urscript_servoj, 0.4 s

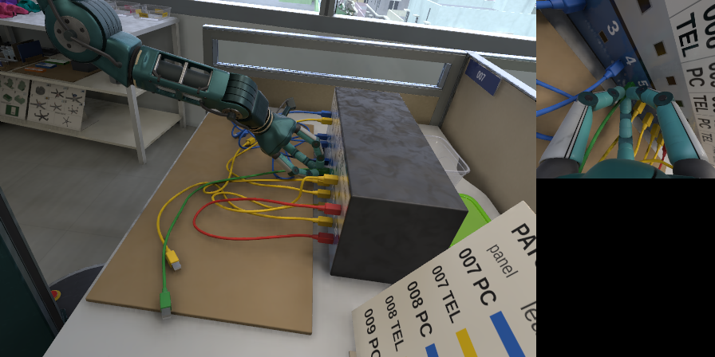R joints 37 8 68 42 -51 29, 504 -265 54, 59 -54 -59, -37 -84 40, 5, tips 0 -10 153, 8 5 151, -11 6 153. Torso joints 762. Base. Camera 35 -687 442, 52 64 -57, 81 -59 7
servoj([0.6510, 0.1419, 1.1922, 0.7276, -0.8902, 0.5077])
rq_move(246)
set_thumb([0.000, -0.010, 0.153])
set_index([0.008, 0.005, 0.151])
set_middle([-0.011, 0.006, 0.153])
set_torso([0.762])
set_base([0.000, 0.000, 0.0000])

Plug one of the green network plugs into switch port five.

servoj([0.6505, 0.1402, 1.1856, 0.7336, -0.8797, 0.4981])
rq_move(245)
set_thumb([0.000, -0.013, 0.152])
set_index([0.012, 0.007, 0.152])
set_middle([-0.011, 0.006, 0.152])
set_base([0.000, 0.000, 0.0003])
